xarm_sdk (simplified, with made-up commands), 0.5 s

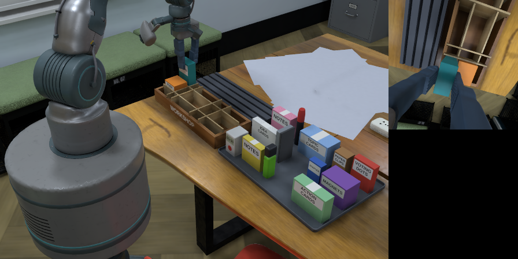R 542 58 889, 0 0 -100, -93 36 0, 30. Base. Camera -513 -756 1556, 66 48 -58, 57 -82 -3
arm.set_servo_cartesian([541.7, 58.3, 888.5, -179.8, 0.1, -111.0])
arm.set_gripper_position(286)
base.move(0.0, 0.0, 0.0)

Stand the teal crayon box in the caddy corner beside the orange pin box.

arm.set_servo_cartesian([541.9, 58.3, 876.3, -179.8, 0.1, -111.0])
arm.set_gripper_position(250)
base.move(0.1, -0.1, 0.0)
